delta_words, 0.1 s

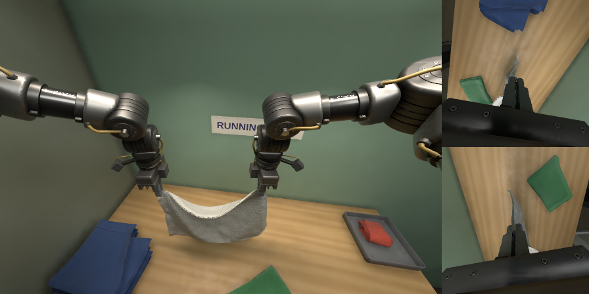R 133 427 360, 0 100 0, 0 0 -100, 3. L -206 428 359, 0 100 0, 0 0 100, 4. Base. Head 0 34. Camera 1660, 0 57 82, 100 0 0

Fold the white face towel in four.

R right 1 near 1 tipaway 0 open 1 L right 2 up 1 tipaway 0 open 2 B500500500
